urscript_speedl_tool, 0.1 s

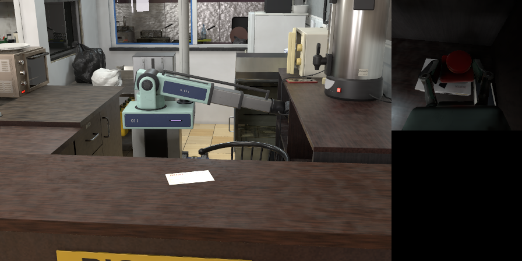R 675 665 2166, 90 43 6, 7 0 -100, 69. Base. Camera 784, 0 30 95, 100 1 0

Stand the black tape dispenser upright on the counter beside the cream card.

speedl(in_tool([0.017, 0.000, -0.009, 0.00, 0.00, 0.00]), a=5)
rq_move(97)
set_base([0.000, 0.000, 0.00])
